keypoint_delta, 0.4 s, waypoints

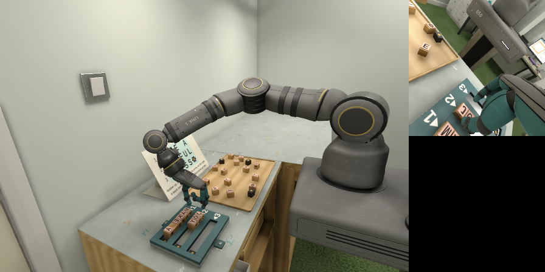R -51 382 529, -3 100 3, 92 4 -39, 19, tips 12 17 104, 12 62 105, 5 37 62. Base. Camera 452, -2 31 95, 100 7 0

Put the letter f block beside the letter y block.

R542497621503502474500500515t500500500i500500500m500500500 B500500500
